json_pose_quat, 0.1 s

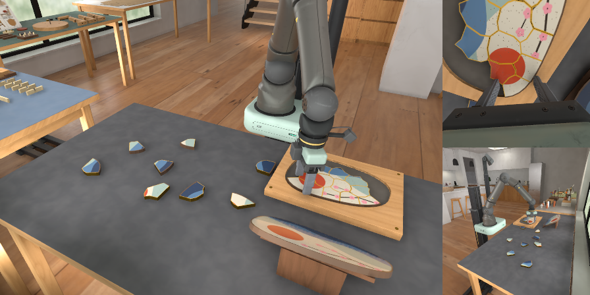R 460 221 820, 0 0 -100, 87 48 0, 66. Base. Camera 1115 303 1339, -74 -37 -56, -46 89 1
{"arm": {"position": [0.460, 0.221, 0.820], "rotation": [0.001, 0.508, 0.861, -0.001], "gripper": 0.066}, "base": [0.000, 0.000, 0.000]}

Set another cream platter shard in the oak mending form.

{"arm": {"gripper": 0.071}}
